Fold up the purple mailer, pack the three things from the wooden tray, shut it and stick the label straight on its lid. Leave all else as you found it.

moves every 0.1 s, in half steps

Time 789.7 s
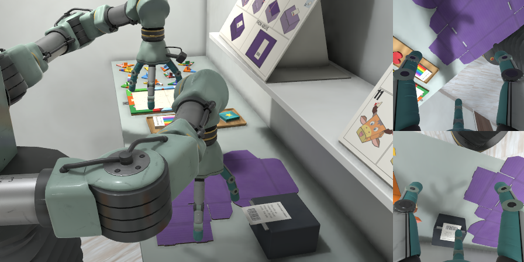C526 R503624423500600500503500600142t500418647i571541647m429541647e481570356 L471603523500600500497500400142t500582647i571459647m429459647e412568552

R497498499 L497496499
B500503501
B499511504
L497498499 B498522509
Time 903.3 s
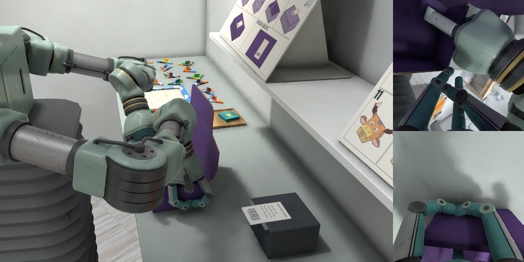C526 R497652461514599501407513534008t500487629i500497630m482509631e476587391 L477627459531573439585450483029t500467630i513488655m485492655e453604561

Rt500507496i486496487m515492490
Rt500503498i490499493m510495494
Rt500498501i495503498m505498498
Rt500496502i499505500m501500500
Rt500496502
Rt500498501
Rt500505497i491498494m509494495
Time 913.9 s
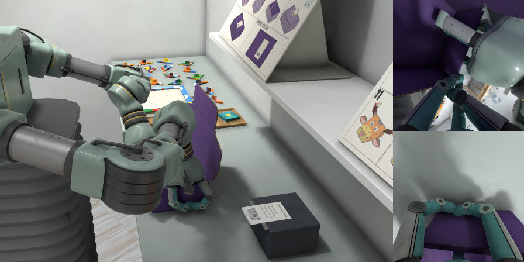C526 R497654461514599502407513534010t500485632i500498631m482511631e476588392 L478636460535570438584447488024t500466629i493501645m484492656e449612563

Li544448507
L491538505
R498500501 Li543448508
R498494501 Li545447508m503500499
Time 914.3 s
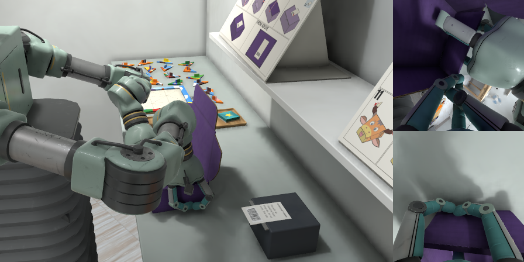C526 R497654461514599502407513534010t500485632i500498631m482511631e476588392 L478636459535571439584447488024t500465629i493501644m484492656e449612563

R498490501 Li544447509m504501499
Li545446508m503500499
Lt500503503i543447508m501499499
R500498500i498501499 Li544447508m502499499
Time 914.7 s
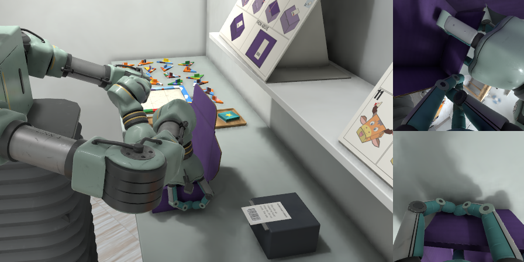C526 R497653461514599501407513534010t500485632i500498632m482511632e476587392 L477636460535571438584447488024t500466629i492501645m484492656e449612563

R500502500 Li542447507
R500504500 Lm504500499
R500506500
hold
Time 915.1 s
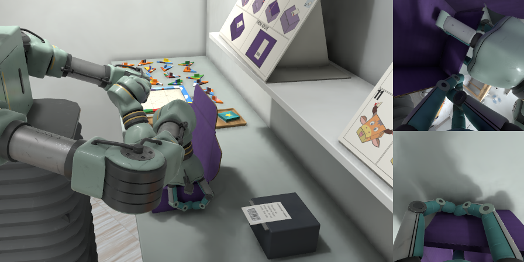C526 R497653461514599502407513534010t500485632i500498631m482511632e476587392 L477636460535570438584447488024t500466629i493501646m484492655e449612563

Lm504501499
Rm502499500 Li542446506
Lt500502501
Lm505501499
Lt500503502
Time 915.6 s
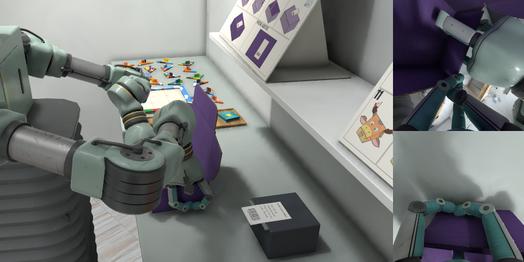C526 R497653461514599502407513534010t500485632i500498631m482511632e476588392 L477636460535570438584447488024t500465628i493501646m484492655e449612563

Lt500504503i542446505
Lt500502502
Lt500506505
L491542505i543445505
L491546505t500507505m504501500
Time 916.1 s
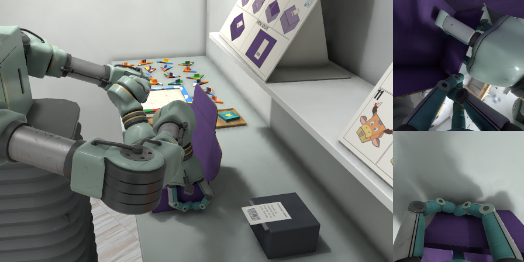C526 R497653461514599502407513534010t500485632i500498631m482511632e476588392 L477636460535570438584447488024t500464626i493501647m485492655e449612563

L492550506t500508506
L492552506t500503503
L492554506t500507507i543444504
Lt500503503m504500499
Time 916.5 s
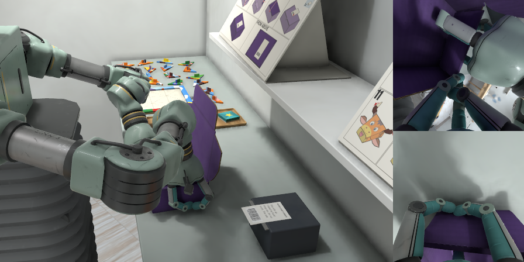C526 R497653461514599502407513534010t500485632i500498631m482511632e476588392 L477636460536570438583446488024t500464625i493502646m484493656e449613564

Lt500503503m503499499
Lt500507506i544442505m505500499
Lt500503503m503498499
Lt500504503
Lt500505504i544441505
L494550505m503497499
Lm503497499
Lt500505505i544440504m503496499
R500498500 Lm503496499
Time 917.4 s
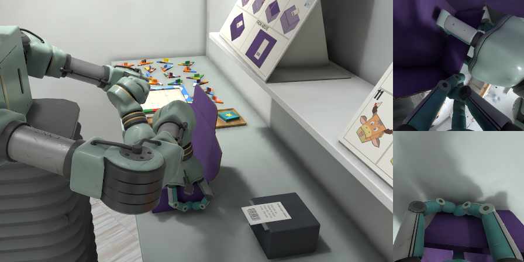C526 R497653461514599502407513534010t500485632i500498631m482511632e476588392 L477636460535569437583446488024t500464622i493503646m485494656e448613564

R500492500 Lt500505504m503496498
R500490500 Li545440504m502495498
Lm501494498
R498496501 Lt500506506m502495498
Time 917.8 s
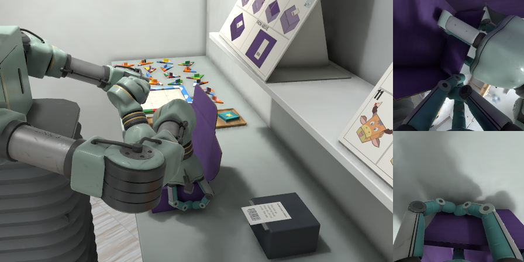C526 R497653461514599501407513534010t500485632i500499632m481511633e476587392 L477636460535569437583446488026t500464621i492502646m483492654e448613564

Ri498500499 Lt500507507m498492500
R500502500 Li546440504m503495500
R500504500 Lt500507507i546440504m504495500
Lt500504504i546440504m506498500
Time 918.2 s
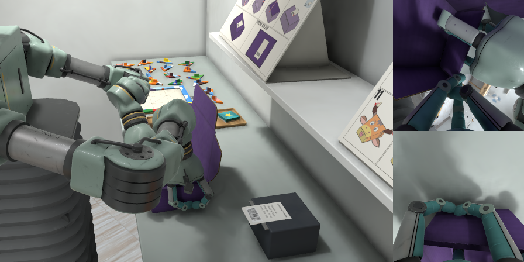C526 R497653461514599502407513534010t500485632i500498632m482511633e476587392 L477636460535569437583446488028t500464620i492503646m482488655e448613564

Lt500505505i547440504m506499500
Lt500504504m507500499
Lt500505505m507501499
Lm507502499
Lm507503499
Lt500504504m507504498
Lt500505506m505503499
Lt500504505m506503499
Lm506503499
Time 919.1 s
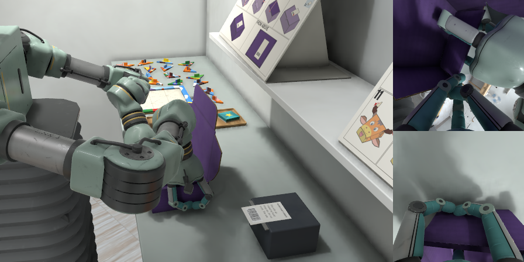C526 R497653461514599502407513534010t500485632i500498631m482511632e476588392 L477636460535570437583446488027t500465620i492503646m482489656e448613564

Lt500505505m507504498
Lt500504505m509505497
Lt500507507m509506497
Lt500507508
Lt500504505
Lt500504505m510506497
hold
Lm511506497
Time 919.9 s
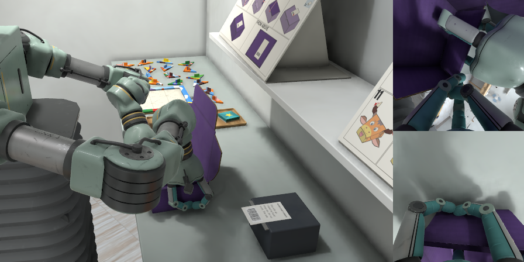C526 R497653461514599502407513534010t500485632i500498631m482511632e476588392 L477636460535570437583446487025t500465620i493504645m483493656e448613564

Lt500505506m511505497
Lt500507507
Lt500507508
Lt500504505m510501498
Lt500505506
R500500500 Lt500504505m510500498
